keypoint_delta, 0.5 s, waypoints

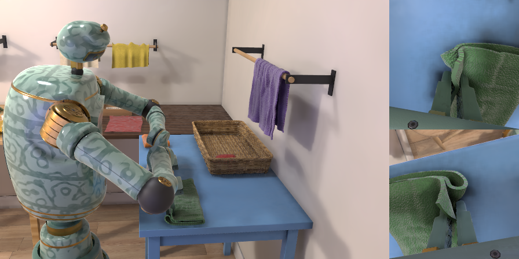R -57 695 1117, 17 98 3, -97 17 -14, 8. L -82 696 1307, 17 98 1, 97 -17 14, 9. Base. Camera 715, 1 33 94, 100 -4 0

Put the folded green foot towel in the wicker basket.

R505486500495501499504500500 L506485501492503500501500502 B500500500
